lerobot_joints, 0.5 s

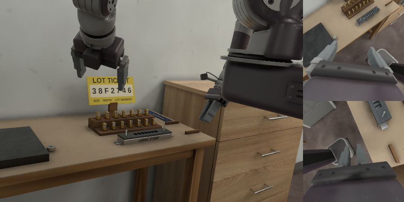R joints 18 56 18 98 66 36 32, 423 -181 891, 5 54 -84, 92 -35 -17, 22. L joints 44 17 32 116 81 43 7, 393 297 1056, 53 -43 -73, -76 -62 -19, 94. Torso joints 819. Base. Camera -173 643 1147, 72 -66 -21, -66 -75 10
{"right_j1.pos": 17.9, "right_j2.pos": 56.0, "right_j3.pos": 17.8, "right_j4.pos": 97.8, "right_j5.pos": 65.8, "right_j6.pos": 35.8, "right_j7.pos": 32.0, "right_grip.pos": 24, "left_j1.pos": 43.6, "left_j2.pos": 16.9, "left_j3.pos": 32.0, "left_j4.pos": 115.7, "left_j5.pos": 81.1, "left_j6.pos": 43.1, "left_j7.pos": 6.6, "left_grip.pos": 100, "t1.pos": 818.6, "forward.pos": 0.0, "left.pos": 0.0, "turn_left.pos": 0.0}

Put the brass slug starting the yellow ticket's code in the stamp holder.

{"right_j1.pos": 12.9, "right_j2.pos": 53.5, "right_j3.pos": 21.9, "right_j4.pos": 93.1, "right_j5.pos": 88.2, "right_j6.pos": 43.7, "right_j7.pos": 17.2, "right_grip.pos": 24, "left_j1.pos": 43.7, "left_j2.pos": 16.8, "left_j3.pos": 31.9, "left_j4.pos": 115.8, "left_j5.pos": 81.1, "left_j6.pos": 43.1, "left_j7.pos": 6.6, "left_grip.pos": 100, "t1.pos": 818.6, "forward.pos": 0.0, "left.pos": 0.0, "turn_left.pos": 0.0}
